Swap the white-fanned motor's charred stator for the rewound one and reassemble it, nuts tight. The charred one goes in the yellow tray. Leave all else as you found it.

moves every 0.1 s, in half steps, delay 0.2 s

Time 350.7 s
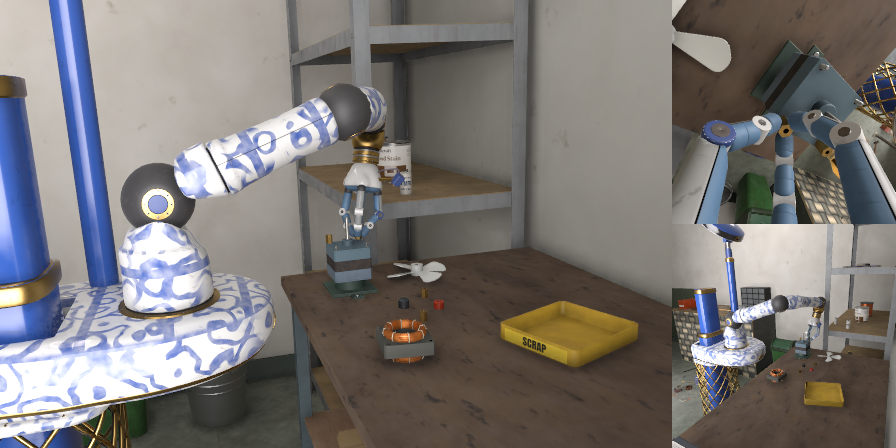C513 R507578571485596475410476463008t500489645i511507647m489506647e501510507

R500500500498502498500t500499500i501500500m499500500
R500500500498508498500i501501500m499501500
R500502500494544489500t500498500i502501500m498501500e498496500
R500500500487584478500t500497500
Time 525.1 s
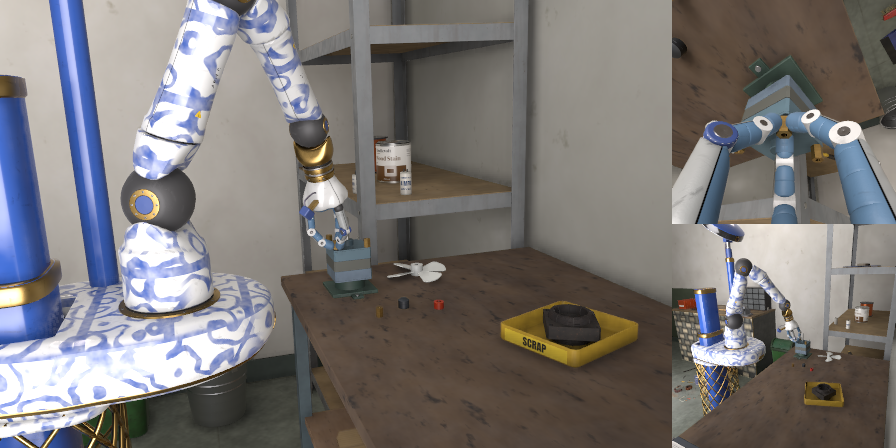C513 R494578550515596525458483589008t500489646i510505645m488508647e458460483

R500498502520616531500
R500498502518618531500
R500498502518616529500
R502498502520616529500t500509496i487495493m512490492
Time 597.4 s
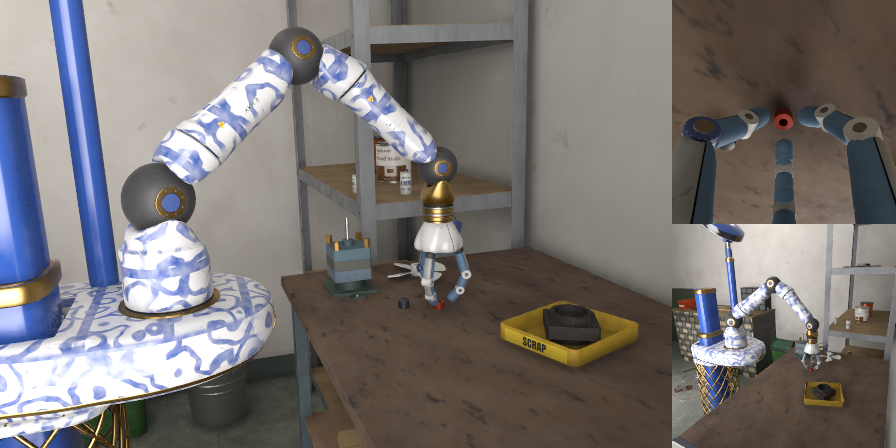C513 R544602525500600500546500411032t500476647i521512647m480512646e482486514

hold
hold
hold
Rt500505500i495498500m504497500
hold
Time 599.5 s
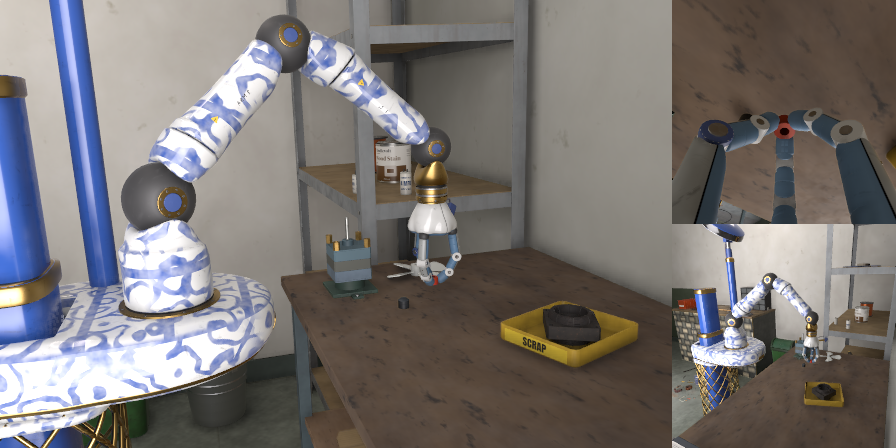C513 R539588529501600500546500411013t500486646i513506646m487508646e473478513

R431438559t500519489i474489482m525484481
R429438558
R429438558
R429440558
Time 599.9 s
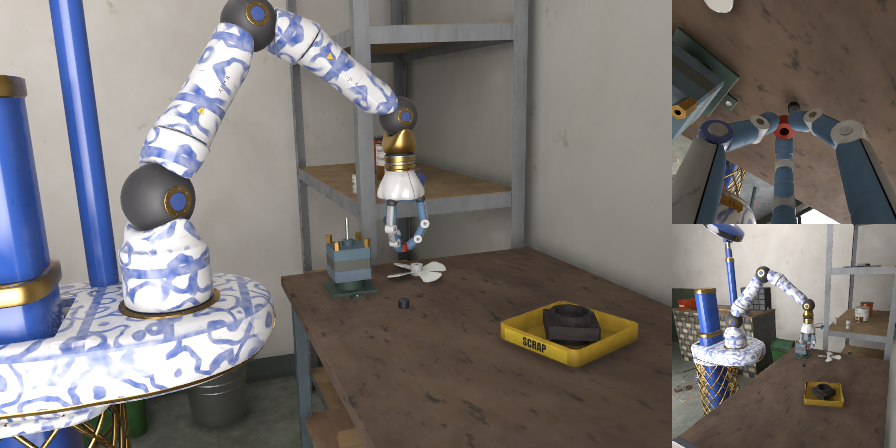C513 R524574541501600500546500411012t500486646i512506646m487508646e459469513

R431440559
R431438559
R436452553
R445480545
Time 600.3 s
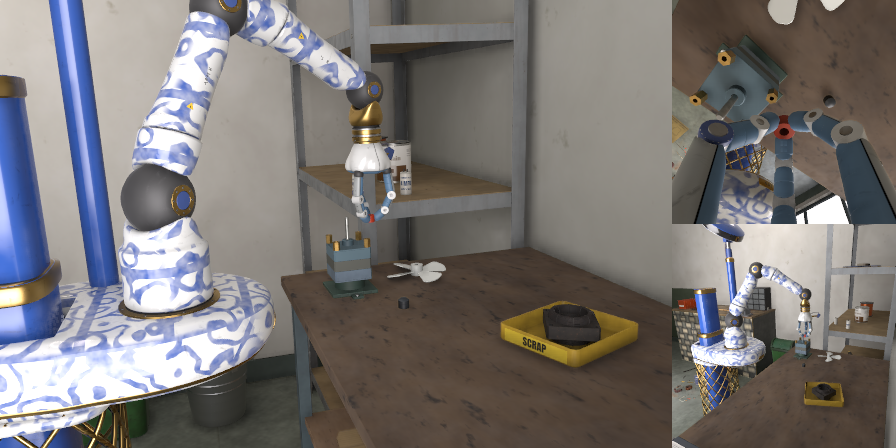C513 R509561554501600500546500411012t500486646i512506646m487508646e448464510

R463504531
R484520516
R495520503
Ri474490483
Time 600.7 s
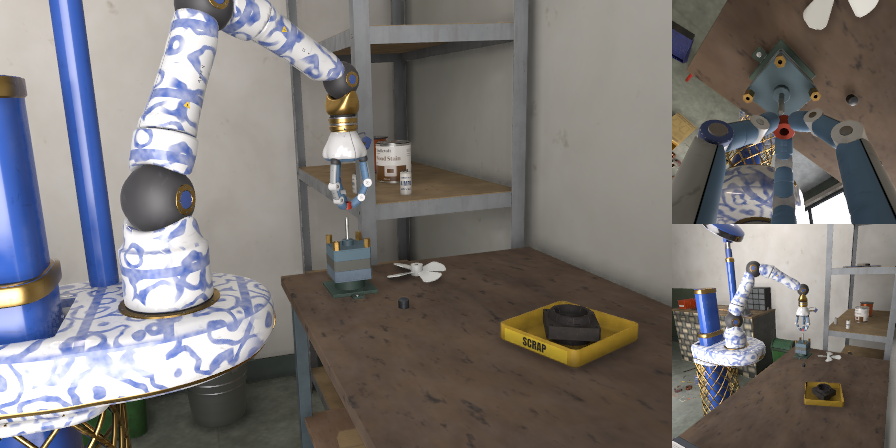C513 R501560561501600500546500411012t500486646i512506646m487508646e445464511

R500502498
hold
hold
R502504502497500504500
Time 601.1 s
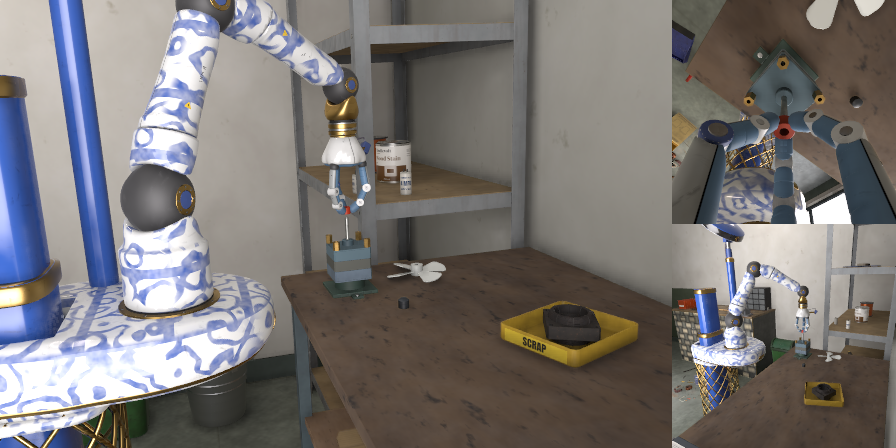C513 R501562560500600500546500411012t500486646i512507646m486507646e445464512

R501510504495500505500
R501514504495500503500
R500514500
R500514500
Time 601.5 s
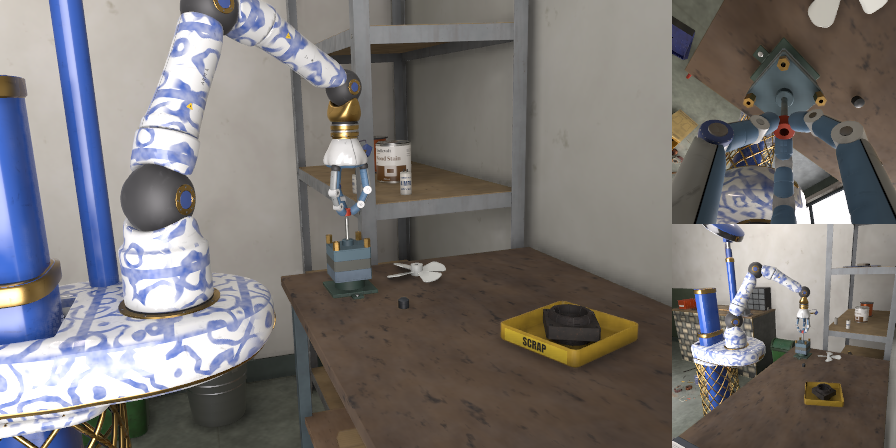C513 R501564561498600498546499411012t500486646i512507646m486507646e447465514

R500520500
R500530500
R500538500
R500540500
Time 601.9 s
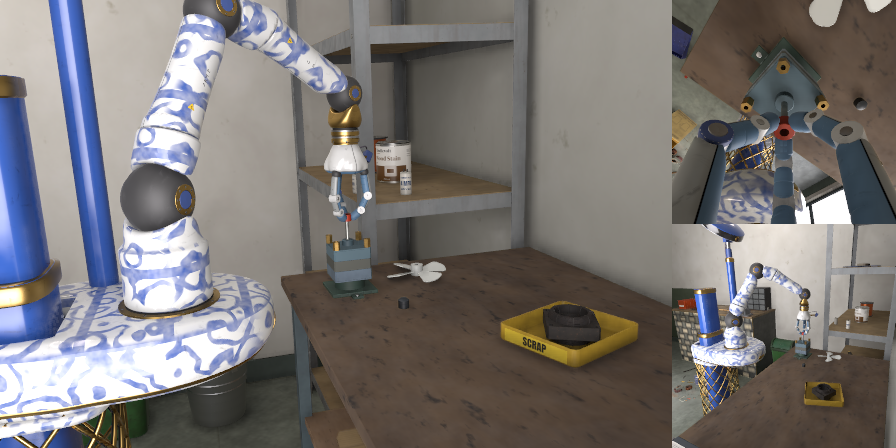C513 R501568561498600498546499411012t500487646i512507646m486508646e448466516

R500538500
R498532498
R500522500
R500516500
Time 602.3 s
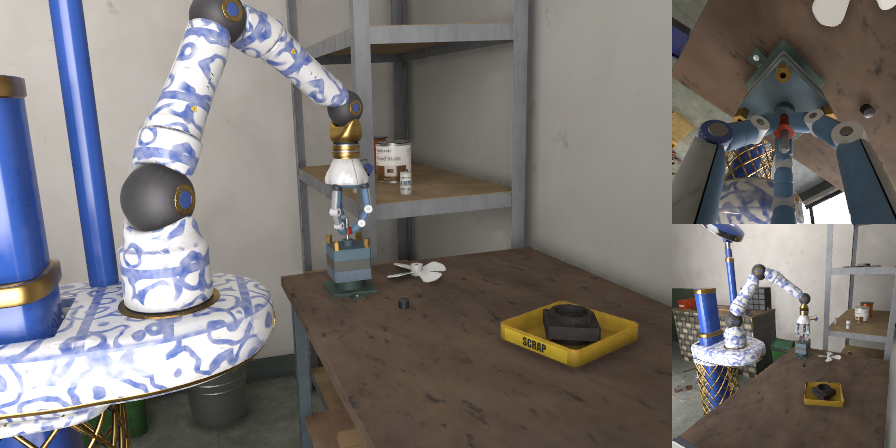C513 R501575561498600498546499411012t500487645i511507646m486508646e449468518

R500516500
hold
hold
Rt500518490i475490484
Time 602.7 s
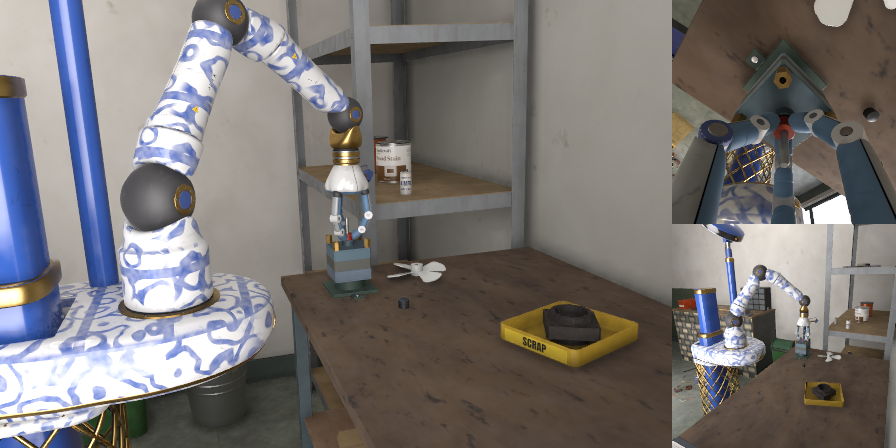C513 R501577561498600498546499411012t500487645i511507646m486508646e450469519

Rt500513493i481492489m521488487
R500504500t500505498i493497497m508496497
R500502500500498500500t500499500i501500500m499500500
R500502500t500499500i501501500m499500500
Rt500498500i501501500m499500500
Rt500498500i501501500m499501500
Rt500494500i505503500m496503500
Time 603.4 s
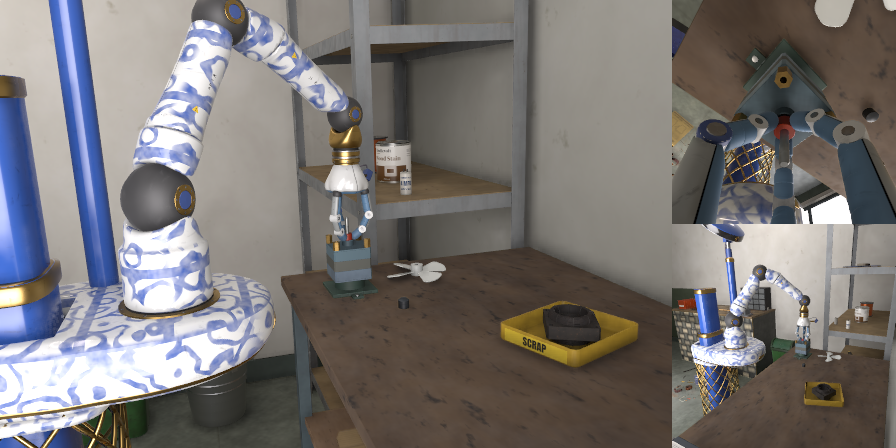C513 R501577561498600498547499411017t500485646i513508646m484509647e450469519

Rt500488500i512506500m490506499
R500496500i510506500m491505499
R500486500m494504500
R500472500
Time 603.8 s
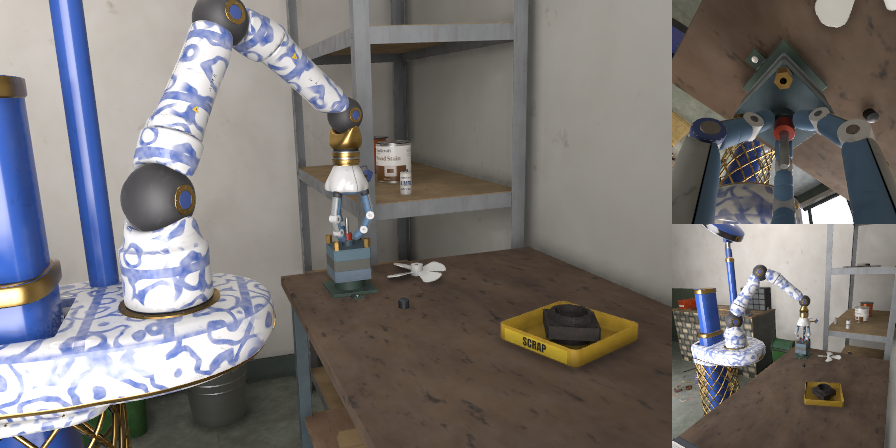C513 R501577561498600498546499411031t500476646i520512646m479512646e450469519

R500450498t500499501m500500501
R500432500
R506420503
R517424509500496500500
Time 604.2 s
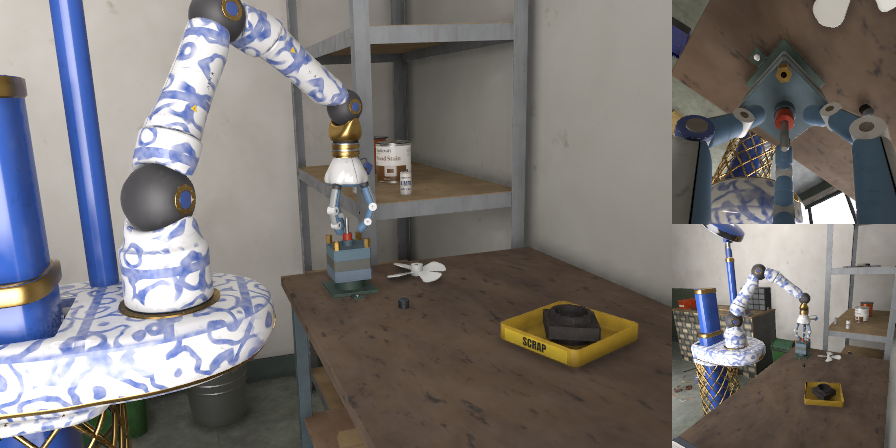C513 R501569561498600498546499411041t500472646i524515646m475514647e448466515

R545468523500490500500
R572520537500486500500
R585556543500484500500
R585566541502484498500
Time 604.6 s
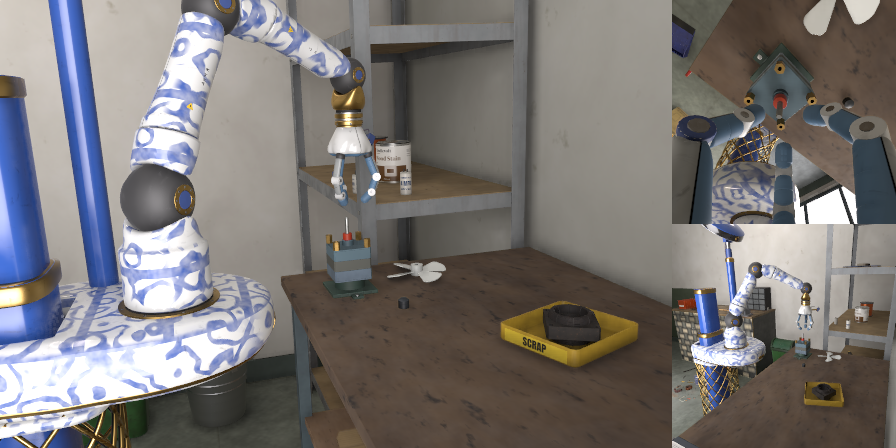C513 R507558564498600498551499414041t500472647i524515646m475514647e452469518

R581568540504484499500
R581570540504484499500
R581574540503484496500
R575576537503486496500
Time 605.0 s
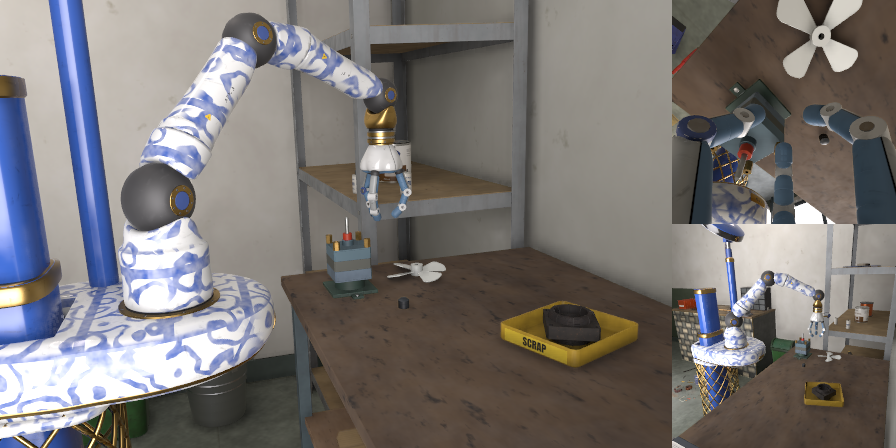C513 R525572573498600498560500420041t500472647i524515646m475514647e466484528

R560580529503488496500
R542584520502492498500
R523570511502496498500
R509550505
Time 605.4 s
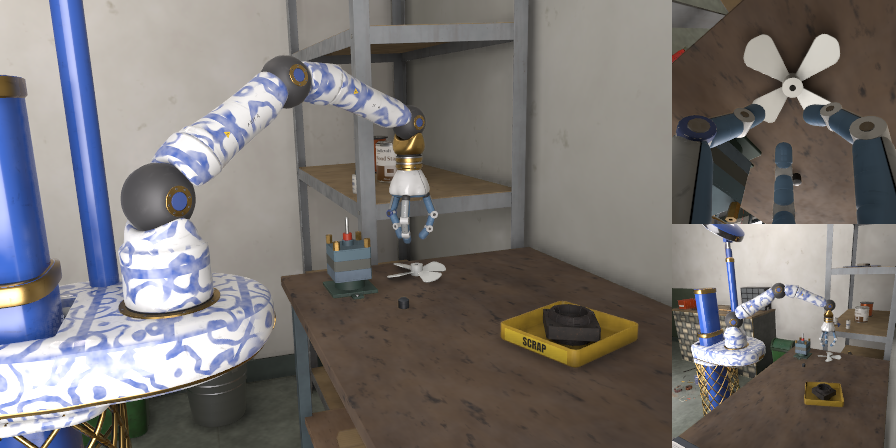C513 R539588580499600499568500426041t500472647i524515646m475514647e478502534

R500526500
hold
hold
hold
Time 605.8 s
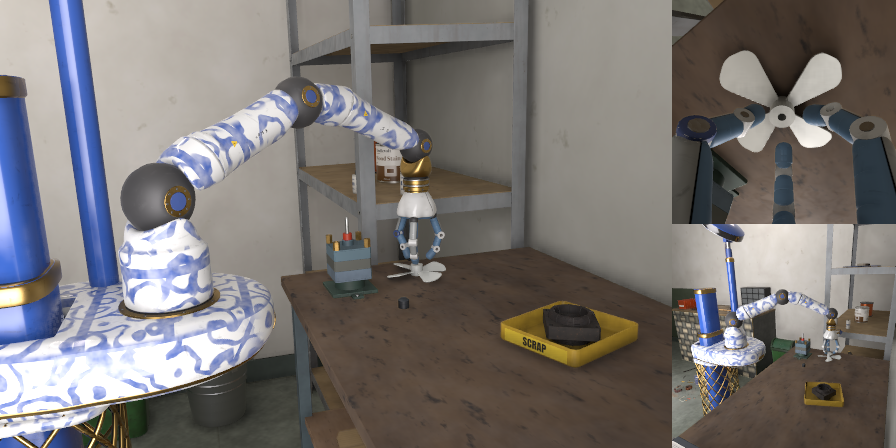C513 R541597581500600499568500427041t500472647i524515646m475514647e480506535

R500508500
R500518502
R498522502500502500500
R498520502
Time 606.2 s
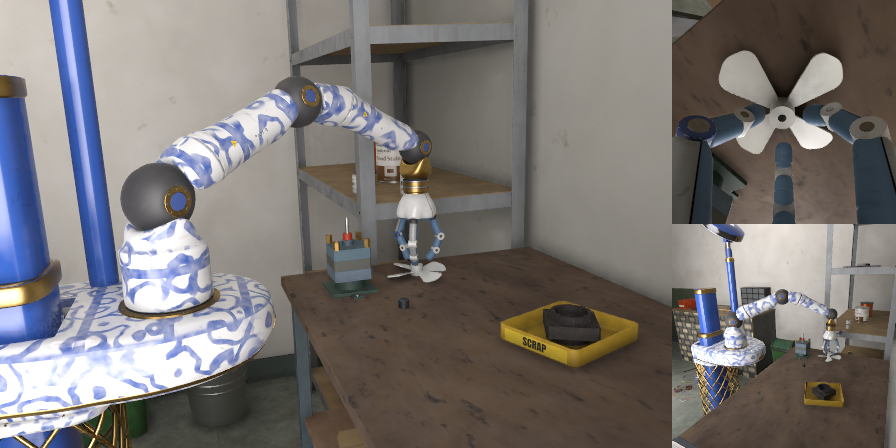C513 R541598581500600500568500427041t500472647i524515646m475514647e480506535

R498512500
hold
hold
hold
